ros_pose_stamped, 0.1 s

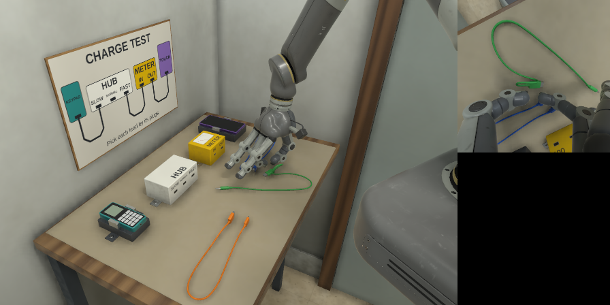R 589 -28 28, -1 14 -99, -5 99 14, 14, tips 0 -20 158, 30 124 157, 0 18 160, -30 119 162. Base. Camera -57 481 591, 73 -42 -54, -51 -86 0
pose: {position: {x: 0.5891, y: -0.0278, z: 0.0279}, orientation: {x: 0.025, y: -0.997, z: -0.071, w: 0.002}}
gripper: {position: 0.0142}
thumb: {thumb_x: 0.0000, thumb_y: -0.0200, thumb_z: 0.1579}
index: {index_x: 0.0303, index_y: 0.1241, index_z: 0.1573}
middle: {middle_x: 0.0000, middle_y: 0.0175, middle_z: 0.1602}
ring: {ring_x: -0.0303, ring_y: 0.1187, ring_z: 0.1622}
base: {forward: 0.0000, left: 0.0000, turn_left: 0.000}

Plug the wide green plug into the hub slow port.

pose: {position: {x: 0.5877, y: -0.0304, z: 0.0308}, orientation: {x: -0.032, y: -0.997, z: -0.073, w: 0.001}}
gripper: {position: 0.0086}
thumb: {thumb_x: 0.0000, thumb_y: -0.0180, thumb_z: 0.1579}
index: {index_x: 0.0303, index_y: 0.1251, index_z: 0.1563}
middle: {middle_x: 0.0000, middle_y: 0.0155, middle_z: 0.1602}
ring: {ring_x: -0.0303, ring_y: 0.1247, ring_z: 0.1572}
base: {forward: 0.0002, left: 0.0000, turn_left: 0.000}
